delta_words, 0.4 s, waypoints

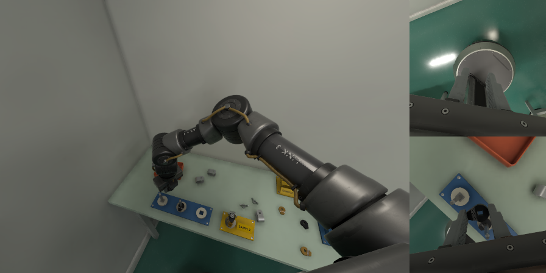R -158 634 362, -12 98 13, 74 0 67, 35. L -283 733 -1, 0 100 0, 74 0 67, 30. Base. Camera 752, 0 67 74, 100 0 0

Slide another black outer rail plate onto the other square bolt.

R left 49 down 12 near 19 ccw 30 close 35 L down 1
